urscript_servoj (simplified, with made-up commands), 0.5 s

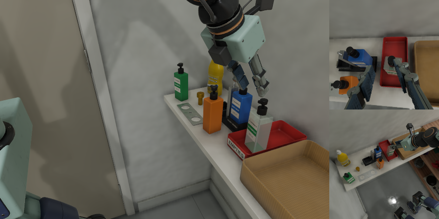R joints 21 24 15 120 51 5 -66, 596 -37 207, 57 8 -82, 14 -99 0, 42. Torso joints 352. Camera 213 -367 421, 36 79 -50, 89 -44 -6
servoj([0.3678, 0.4102, 0.2604, 2.0943, 0.8821, 0.0868, -1.1549])
rq_move(178)
set_torso([0.352])

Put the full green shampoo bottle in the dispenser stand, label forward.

servoj([0.0272, 0.3329, 0.0790, 2.1068, 0.7609, 0.1467, -0.9501])
